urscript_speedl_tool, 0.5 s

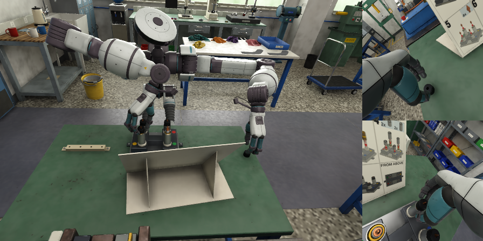R -141 569 721, -1 100 1, -76 0 -65, 39, tips 21 29 153, 34 88 154, 9 89 155. L 373 653 723, 0 100 0, -7 0 100, 39, tips 22 -28 153, 33 -87 155, 9 -88 155. Base. Camera 717, 4 58 81, 100 -6 0

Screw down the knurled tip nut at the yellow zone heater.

speedl(in_tool([-0.004, 0.001, -0.001, 0.00, -0.01, -1.93]), a=5) # right
rq_move(171) # right
set_thumb([0.000, 0.000, 0.000]) # right
set_index([0.000, 0.000, 0.000]) # right
set_middle([0.000, 0.000, 0.000]) # right
speedl(in_tool([0.000, 0.000, 0.000, 0.00, 0.00, 0.00]), a=5) # left
rq_move(172) # left
set_thumb([0.000, 0.000, 0.000]) # left
set_index([0.000, 0.000, 0.000]) # left
set_middle([0.000, 0.000, 0.000]) # left
set_base([0.000, 0.000, 0.000])
